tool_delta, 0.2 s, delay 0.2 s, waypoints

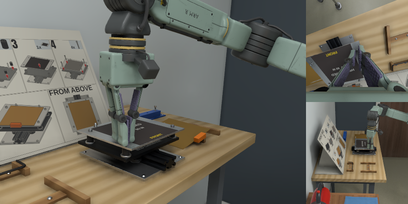R -44 176 530, 0 100 0, -83 0 -55, 7. Base. Camera 259, 1 21 98, 100 -5 0

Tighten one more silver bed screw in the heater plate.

R502495500500500613493 B500501500
